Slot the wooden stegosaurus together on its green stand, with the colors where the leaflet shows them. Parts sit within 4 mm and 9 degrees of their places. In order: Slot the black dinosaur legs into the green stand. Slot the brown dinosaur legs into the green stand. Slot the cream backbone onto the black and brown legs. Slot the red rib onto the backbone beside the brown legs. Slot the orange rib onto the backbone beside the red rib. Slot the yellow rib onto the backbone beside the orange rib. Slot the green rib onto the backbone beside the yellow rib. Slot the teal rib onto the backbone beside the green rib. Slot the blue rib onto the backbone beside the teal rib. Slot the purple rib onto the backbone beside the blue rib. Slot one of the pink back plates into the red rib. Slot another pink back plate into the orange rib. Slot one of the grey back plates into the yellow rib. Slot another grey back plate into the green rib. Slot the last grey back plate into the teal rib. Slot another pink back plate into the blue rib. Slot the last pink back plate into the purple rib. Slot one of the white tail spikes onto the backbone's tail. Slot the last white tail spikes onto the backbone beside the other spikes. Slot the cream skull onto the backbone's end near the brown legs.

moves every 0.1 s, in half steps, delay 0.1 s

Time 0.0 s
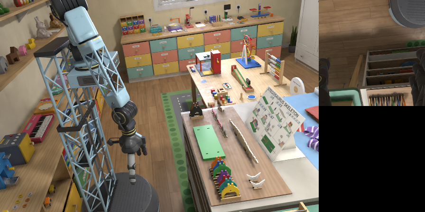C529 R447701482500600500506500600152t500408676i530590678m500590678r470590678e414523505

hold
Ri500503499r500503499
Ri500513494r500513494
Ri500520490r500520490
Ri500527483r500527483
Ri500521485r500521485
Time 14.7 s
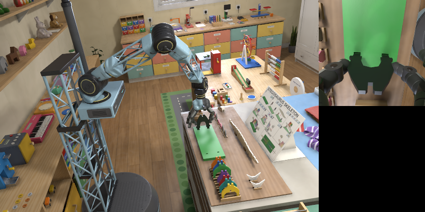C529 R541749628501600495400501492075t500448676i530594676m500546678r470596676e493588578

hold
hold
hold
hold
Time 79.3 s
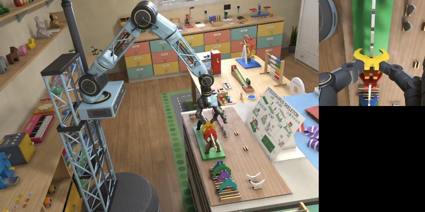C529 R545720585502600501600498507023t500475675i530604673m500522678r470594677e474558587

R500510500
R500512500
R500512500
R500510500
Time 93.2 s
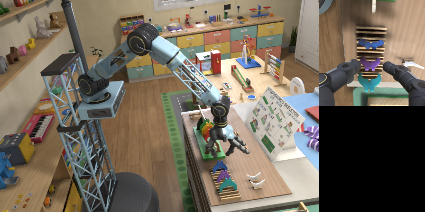C529 R551727510500600500600500508041t500467676i530625657m500531678r470622660e471580542

R508512393
R508510407
R505512437
R504516466
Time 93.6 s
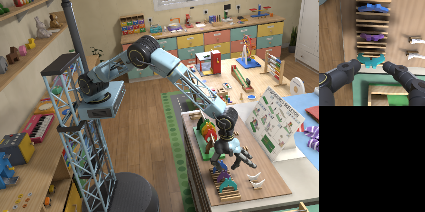C529 R552729490500600501600500508041t500467676i530625657m500531678r470622660e471590533

R501514487
hold
R500502500
hold
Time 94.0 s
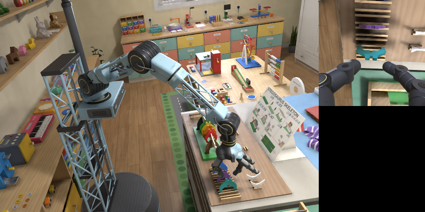C529 R552732487500600501600500508041t500467676i530625657m500531678r470622660e471592532

hold
R500514500
R498530500
R498542500500498500500
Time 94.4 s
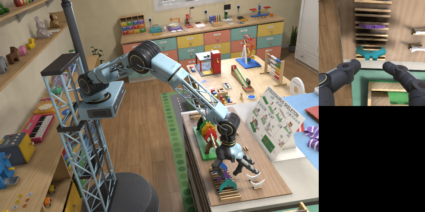C529 R552733487500600500600500508041t500467676i530625657m500531678r470622660e472594531

R500538500
R500530500
R500520500
R500510500
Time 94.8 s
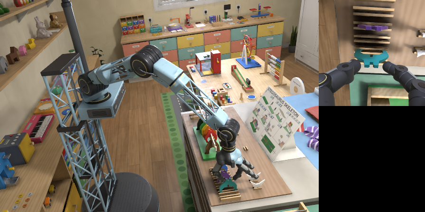C529 R552741487500600500600500509041t500467676i530625657m500531678r470622660e474598530

hold
hold
Rt500501500m500498500r500503497
Rt500505500m500495500
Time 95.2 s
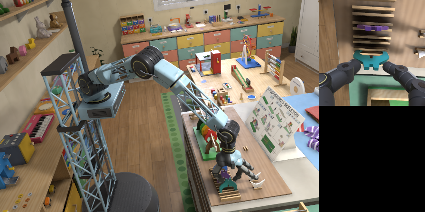C529 R552741487500600500600500509040t500467676i530625657m500531678r470622660e474598530

Rm500495500
Rt500505500m500495500
Rt500505500m500495500
Rt500505500m500495500
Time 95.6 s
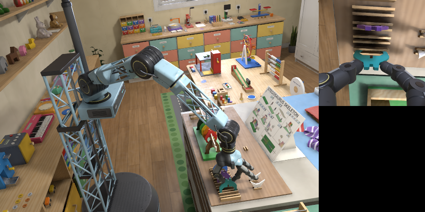C529 R552741487500600500600500509028t500473676i530625657m500525678r470621660e474598530

Rt500505500m500495500
Rt500502499i500499501m500495498r500503497
Rt500507497i500494505m500486495r500500499
R500500500t500513495i500493506m500479491r500496503
R500496500t500514495i500492506m500479492r500494505
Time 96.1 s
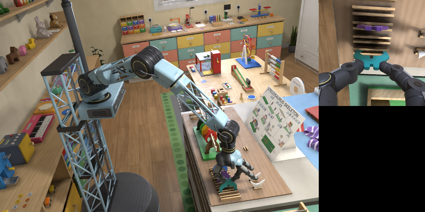C529 R552741487500600500600500509025t500474676i530621660m500522678r470618663e474598530

R500478500t500514495i500492506m500479492r500495504
R500456502i500492506r500496503
R500428506i500492505
R498412515i500492505r500497502
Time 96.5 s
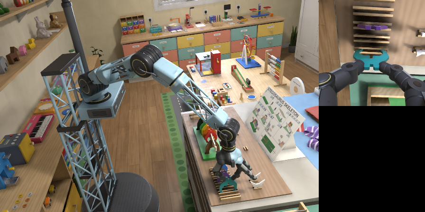C529 R553736487501600500600499509024t500475675i530612667m500522678r470611668e472593532

R497404536i500492505
R494408559i500492505
R494424584i500492504r500499501
R492442599i500493504r500498501
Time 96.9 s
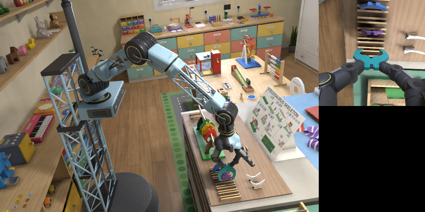C529 R552717495501600500600499509024t500475675i530602673m500522678r470609670e467577540

R491460612i500494503r500499500
R491466614
R492470615
R491470614502502500500
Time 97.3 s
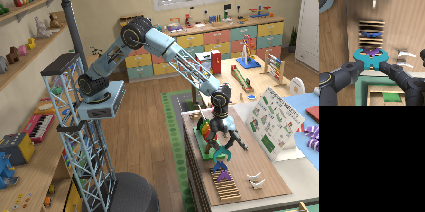C529 R550709517501600500600499509024t500475675i530595676m500522678r470602674e465565552

R491470614e486454551
R489468612
R491468614
R489470614
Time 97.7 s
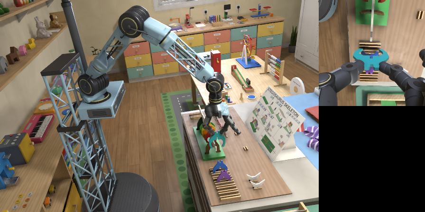C529 R548703540502600500600498508024t500475675i530595676m500522678r470602674e463556563

R491470614
R491470612
R491468612502500500500
R489470614
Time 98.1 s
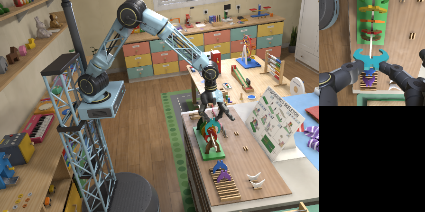C529 R547697563502600500600498508024t500475675i530595676m500522678r470602674e460549576

R489470614
R492476615500500500500
R492488615
R490506610
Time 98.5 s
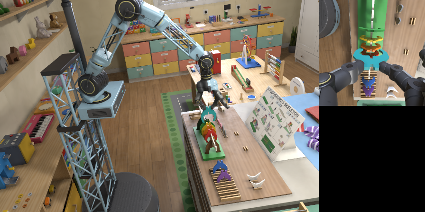C529 R545691586503600500600497508024t500475675i530595676m500522678r470602674e457544587

R492546584
R497580552502500500500
R500594523
R500582506
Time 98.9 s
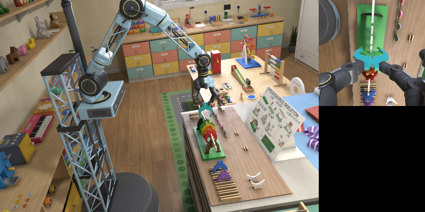C529 R544702601502600501600497508024t500475675i530595676m500522678r470602674e465549593

R498558500
R500538498
R500518498
R500506500
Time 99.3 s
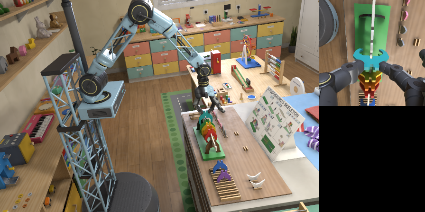C529 R544713601503600501600497508024t500475675i530595676m500522678r470602674e470553593

hold
hold
hold
R500502500
R500506500
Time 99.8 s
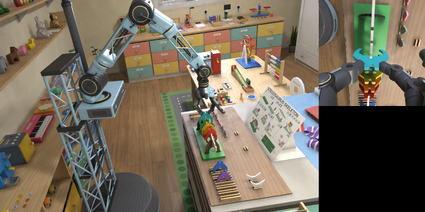C529 R544713602503600501600497508024t500475675i530595676m500522678r470602674e470553593

R500510500
R502512500
R500512500
R500512500
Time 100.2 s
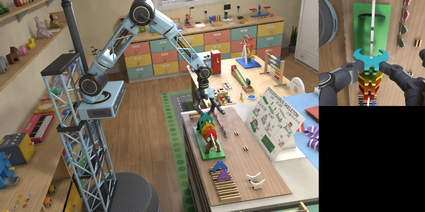C529 R544716602503600501600497508024t500475675i530595676m500522678r470602674e471555593

R500510500
R500510500
R500510500
R500512500
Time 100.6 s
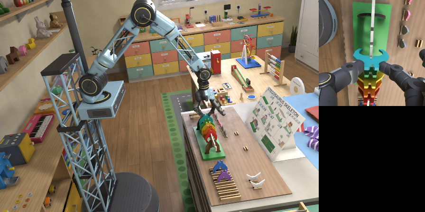C529 R544718602503600501600497508024t500475675i530595676m500522678r470602674e473556593

R500510500
R500510500
R500510500
R500512500
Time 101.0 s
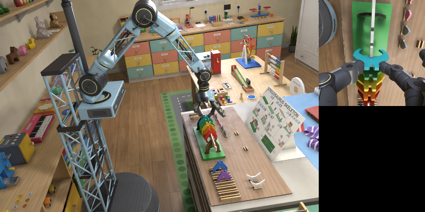C529 R544720602503600501600497508024t500475675i530595676m500522678r470602674e474557593

R500512500
R500510500
R500510500
R500508500
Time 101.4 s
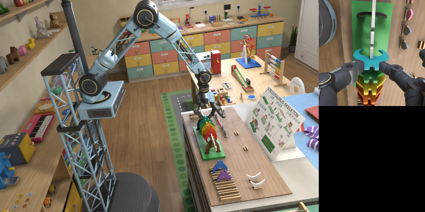C529 R544722602503600501600497508024t500475675i530595676m500522678r470602674e475559593

R500506500
hold
hold
Rt500508498m500487496r500504498
Rt500501500m500498500r500501500
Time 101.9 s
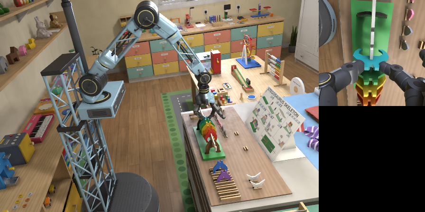C529 R544723602503600501600497508024t500475675i530595676m500522678r470602674e476559593

Rt500499500m500501500
hold
Rt500499500
Rt500499500m500500499
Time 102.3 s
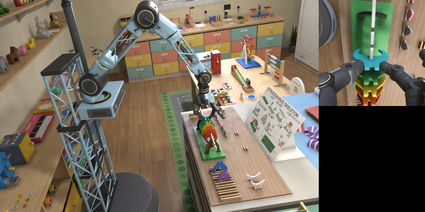C529 R544723602503600501600497508027t500473675i530595676m500524678r470601675e476559593

Rt500497500i500505497m500504500r500506497
Rt500496500m500505500
Rm500503500
Rt500499500i500513493r500511492
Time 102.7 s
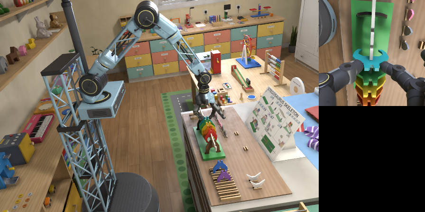C529 R544723602503600501600497508034t500470676i530599674m500528678r470604672e476559593

R500490500t500498500i500515491m500503500r500514490
R500466500t500498500i500516490r500514490e482482494
R500452485t500497500i500513490m500503500r500510492e474474486
R502462450498500500500i500510492r500506495e478482468
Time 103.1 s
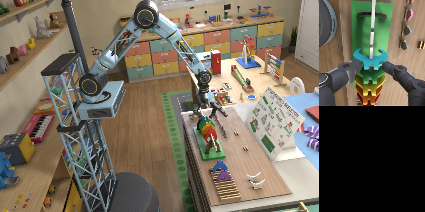C529 R544719602503600501600497508039t500468676i530616664m500530678r470619662e472556592

R506486416t500499500i500507495r500504496e490500451
R509506397500500502500i500504497e499514438
R508514391
R507518389500500502500
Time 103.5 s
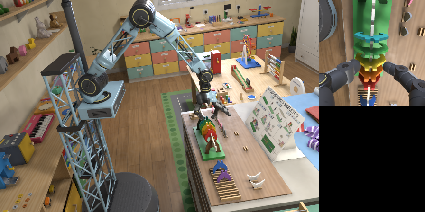C529 R545717585502600501600498508041t500467676i530625657m500531678r470624658e471557581

R509518388
R509518388
R508518391
R508516391498500500500
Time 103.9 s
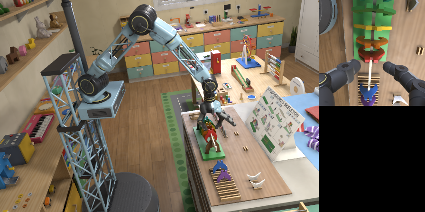C529 R547721563501600501600499508041t500467676i530625657m500531678r470624657e472563568

R508518391
R508518391
R508518391
R510516390500500500500
